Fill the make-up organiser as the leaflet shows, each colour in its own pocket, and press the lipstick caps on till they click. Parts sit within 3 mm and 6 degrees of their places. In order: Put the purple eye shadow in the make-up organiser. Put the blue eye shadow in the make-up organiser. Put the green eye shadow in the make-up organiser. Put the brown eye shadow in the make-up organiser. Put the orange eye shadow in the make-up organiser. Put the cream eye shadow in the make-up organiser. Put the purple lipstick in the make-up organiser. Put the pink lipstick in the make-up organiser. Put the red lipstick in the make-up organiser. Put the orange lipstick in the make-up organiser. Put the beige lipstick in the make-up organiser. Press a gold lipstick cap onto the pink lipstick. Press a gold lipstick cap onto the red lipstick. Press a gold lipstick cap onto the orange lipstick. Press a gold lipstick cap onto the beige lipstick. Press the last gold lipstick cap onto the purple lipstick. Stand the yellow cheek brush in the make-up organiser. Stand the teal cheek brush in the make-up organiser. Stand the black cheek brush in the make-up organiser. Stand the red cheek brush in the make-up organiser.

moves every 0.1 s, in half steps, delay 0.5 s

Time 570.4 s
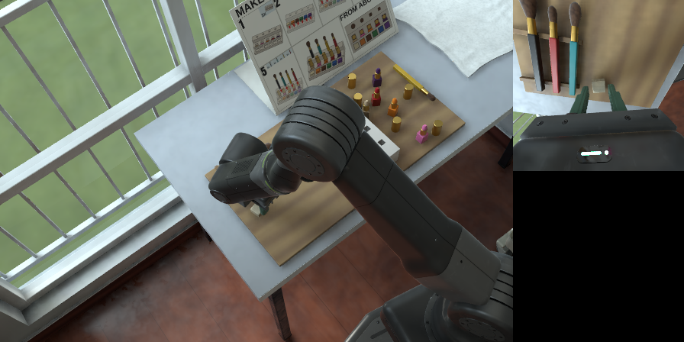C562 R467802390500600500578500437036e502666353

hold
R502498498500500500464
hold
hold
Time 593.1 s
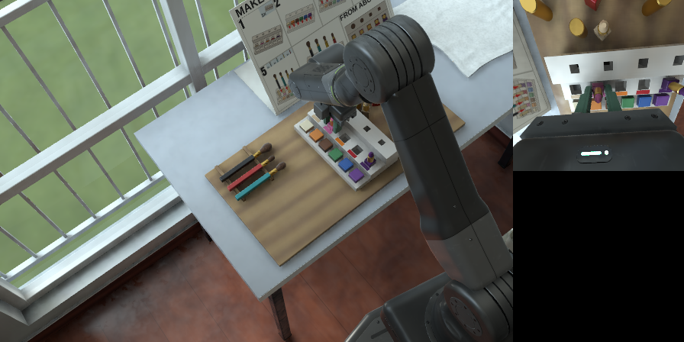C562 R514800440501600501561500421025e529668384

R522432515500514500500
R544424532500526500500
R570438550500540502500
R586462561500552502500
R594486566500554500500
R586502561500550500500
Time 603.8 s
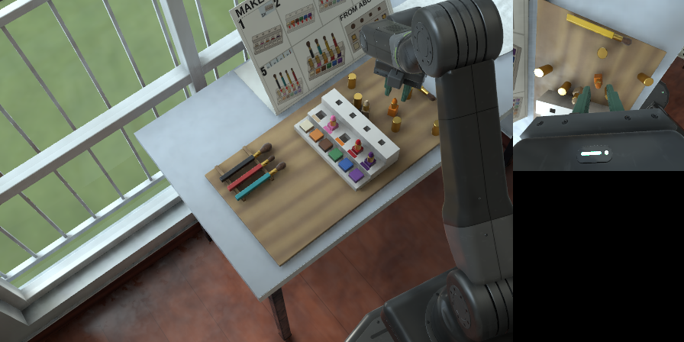C562 R552789453500600501588500452030e552663389

R500532498
R500522498
R500514498
R500506498
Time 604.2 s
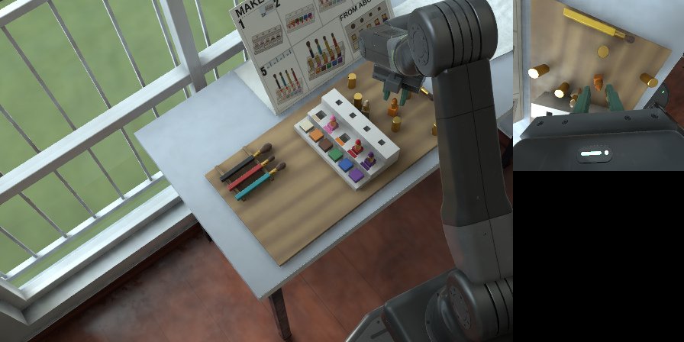C562 R551796452500600500588500452030e551667393

hold
R500498498500502500470
hold
hold
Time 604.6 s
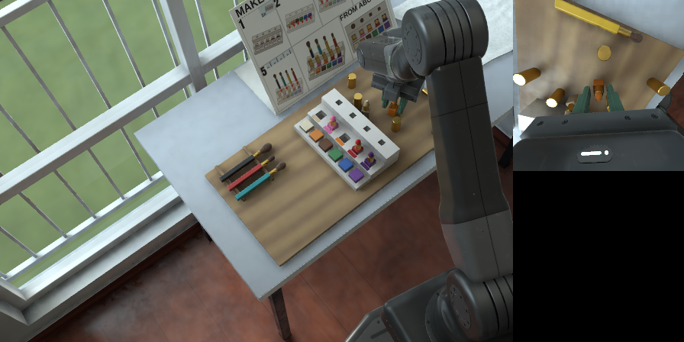C562 R551802452500600500588500452030e550670395

hold
hold
hold
R498484498
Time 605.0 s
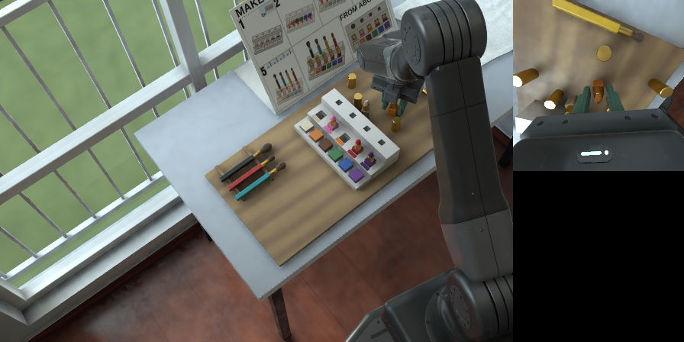C562 R551803452500600500588500452028e550671396

R497466495
R482446487500506500500
R465436475500514500500
R443440462500522498500
R428452452500528500500
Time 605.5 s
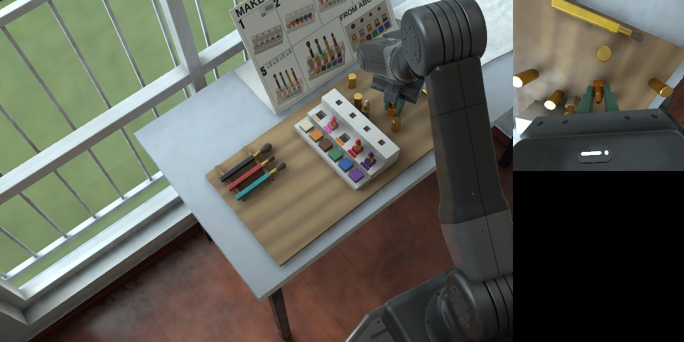C562 R551803452500600500587500452019e550670395

R417470446500530500500
R417484444500532500500
R421498446500530500500
R432510452500526502500
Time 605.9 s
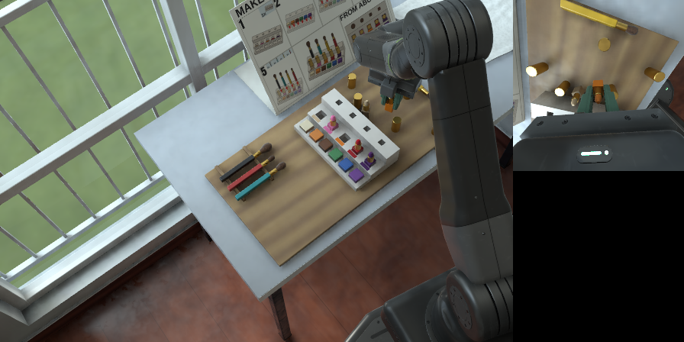C562 R546791449500600500584500446019e547662386

R456524470500518502500
R482534485
R495530495500502500500
R500520498
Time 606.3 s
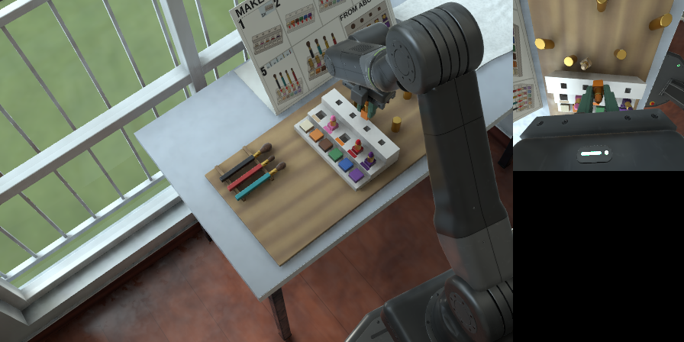C562 R529786437501600500569499428019e539657377

R502510498
R502506498
hold
hold
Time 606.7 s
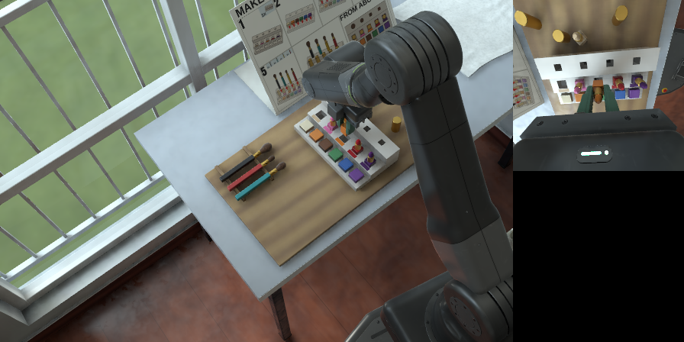C562 R521792432501600500561499421019e534660378

hold
R500500498
R498502498502500502500
R499506496
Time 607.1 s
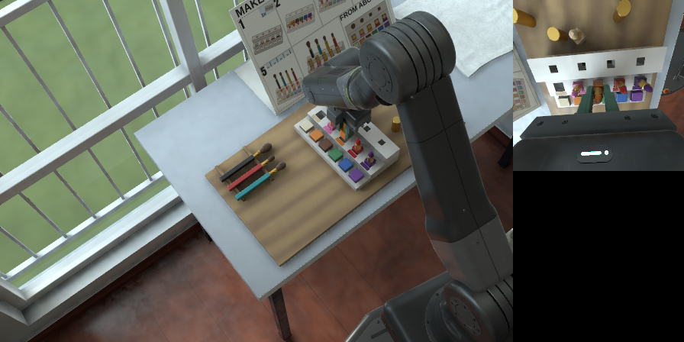C562 R520794432501600500561499421019e533661379

R501506496
R500508498
R500508500
R500508498
R500508498
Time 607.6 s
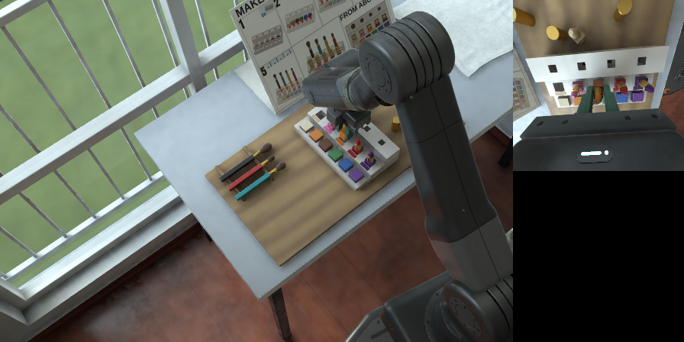C562 R520795432500600501561500421019e533661379

R500508498
R502508500
R502508498
R500508498
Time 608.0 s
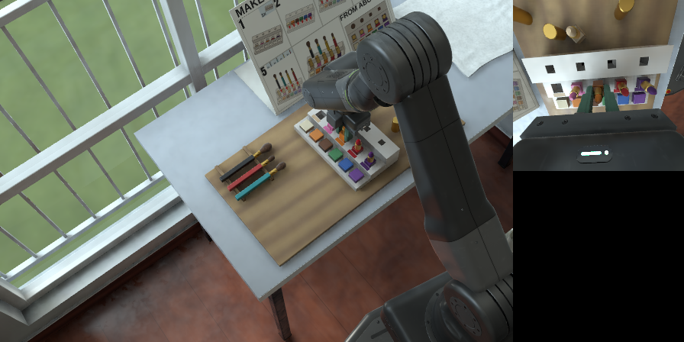C562 R520797432500600500561500421019e533662380

R500506498
hold
hold
R502500500500500500510
